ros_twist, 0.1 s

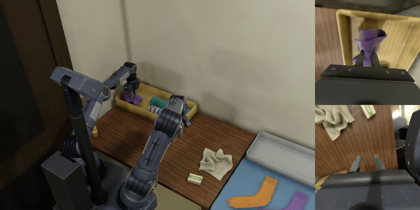R 415 -166 181, -5 0 -100, -96 27 5, 39. L 685 344 74, 1 0 -100, 100 0 1, 20. Base. Camera -607 -828 1376, 62 47 -63, 57 -82 -5

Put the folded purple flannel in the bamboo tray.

right_twist: {linear: {x: 0.000, y: 0.000, z: 0.000}, angular: {x: 0.00, y: 0.00, z: 0.00}}
right_gripper: {position: 0.039}
left_twist: {linear: {x: -0.006, y: -0.007, z: -0.018}, angular: {x: 0.00, y: 0.00, z: 0.00}}
left_gripper: {position: 0.016}
cmd_vel: {linear: {x: 0.000, y: 0.000}, angular: {z: 0.00}}
